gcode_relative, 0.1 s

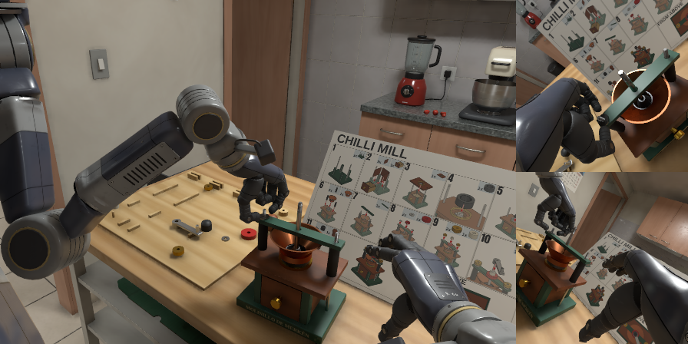R 580 -141 1034, 5 66 -75, 26 72 64, 96, tips 15 -12 123, 21 106 124, 4 106 125, -13 107 122, -28 104 102. L 483 75 1044, 1 -3 -100, -91 -42 0, 14, tips 17 -27 106, 17 -67 108, 6 -44 73, -10 -40 62, -21 -38 57. Base. Camera 269 -473 1392, 31 86 -40, 94 -33 3

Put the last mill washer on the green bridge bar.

T2 G91 G1 X0.0 Y0.0 Z0.0 A0.0 B0.0 C0.0 S14.0
T2 M100 (middle) 0.0 0.3 1.2
T2 M100 (ring) 0.1 -0.2 1.2
